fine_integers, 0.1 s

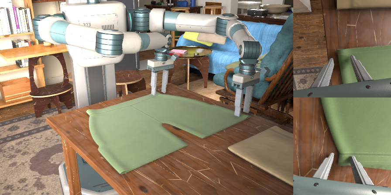R 279 240 19, -5 -7 -100, 25 -97 6, 53. L 653 455 19, 1 -6 -100, 32 -94 6, 54. Base. Camera 1606 -338 567, -87 33 -37, 37 93 -3
27950,24044,1889,30523,3864,-929,5318,65265,45518,1901,30426,5085,56,5399,0,0,0

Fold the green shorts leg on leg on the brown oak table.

27946,24012,1432,30529,3857,-911,5318,65261,45572,1464,30431,5099,94,5399,-8,1,-3
